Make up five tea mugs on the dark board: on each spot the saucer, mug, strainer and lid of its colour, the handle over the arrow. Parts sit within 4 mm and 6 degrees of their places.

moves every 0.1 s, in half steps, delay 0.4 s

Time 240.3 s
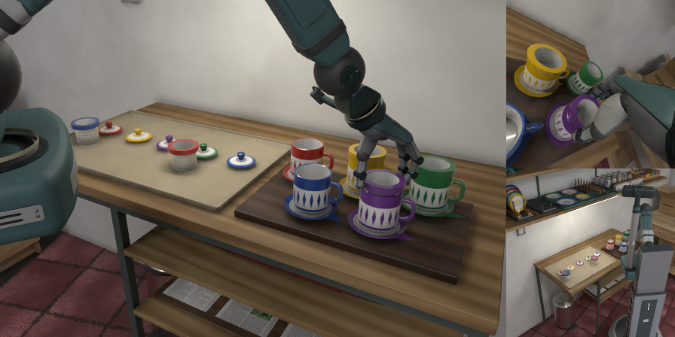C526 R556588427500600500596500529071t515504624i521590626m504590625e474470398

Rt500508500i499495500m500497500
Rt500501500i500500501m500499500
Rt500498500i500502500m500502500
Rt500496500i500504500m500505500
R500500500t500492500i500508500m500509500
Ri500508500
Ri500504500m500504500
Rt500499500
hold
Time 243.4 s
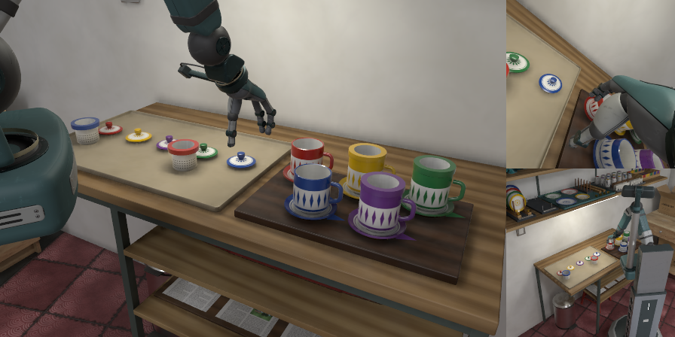C526 R490584475500600500564500577089t515495624i521599626m504599625e444457417

R407526570500474500500
R418524560502478501500
R435520549502484501500
R457512531502490501500
R476506516
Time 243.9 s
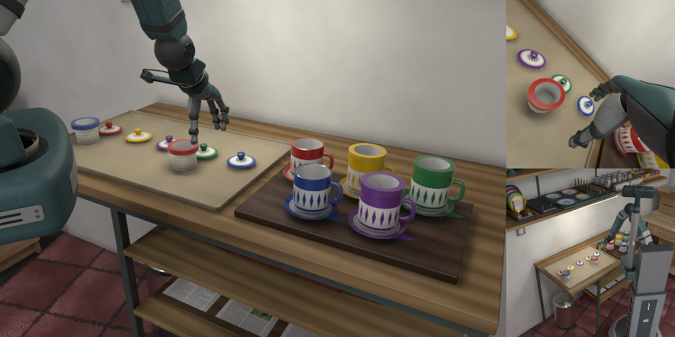C526 R466590493500600499544500590089t515495624i521599626m504599625e437461428

R487504507500498500500
R494502505
R497500503500500500500
hold
hold
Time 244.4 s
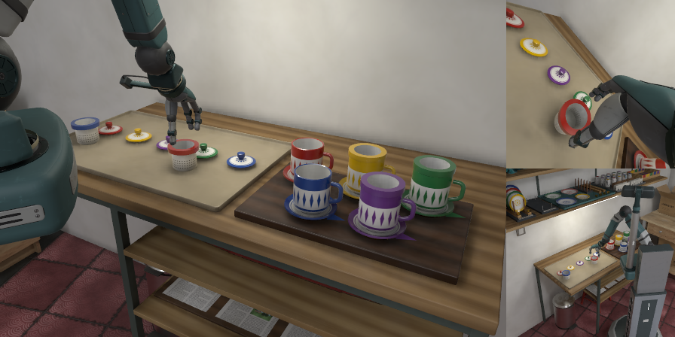C526 R454594502500600500534500594089t515495624i521599626m504599625e433464433

hold
R501512498
R501524498
R501534498
R500538500
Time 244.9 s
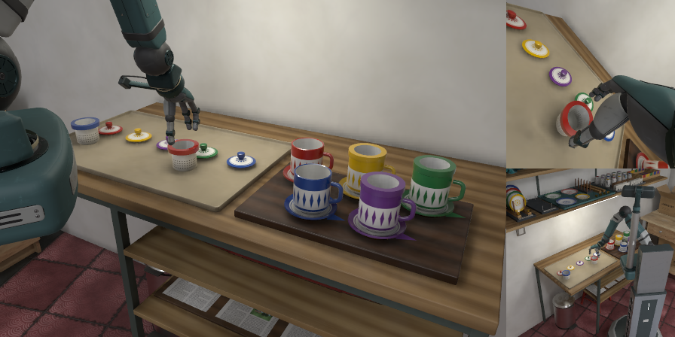C526 R453594503500600500533500594089t515495624i521599626m504599625e433464433

R500530500
R500518500
R500508500
hold
hold
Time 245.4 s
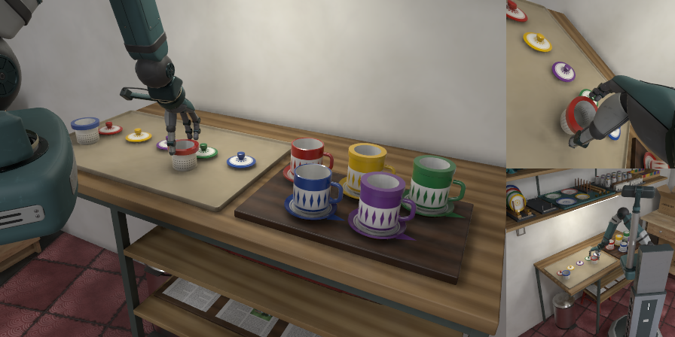C526 R453602502500600500533500594089t515495624i521599626m504599625e435469438

Rt501506500i500497499m500495500
hold
Rt500506500i500497500m500495500
Rt500505500i500495500m500495500
Rt500506500i500494500m500495500
Rt500506500m500495500
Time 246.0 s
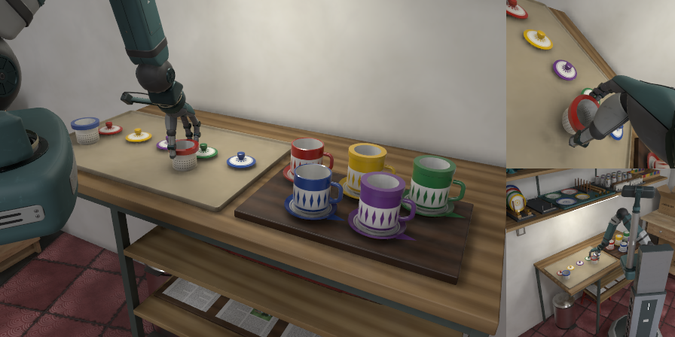C526 R453603502500600500533500594082t515499624i521596625m504595625e435470439

Rt500501500i500495500m499500500
Rt500505501i500497501m500499500
Rt500511501i500494501m500497500
Rt500518500i500491501m501494500
Rt500518500i499489500
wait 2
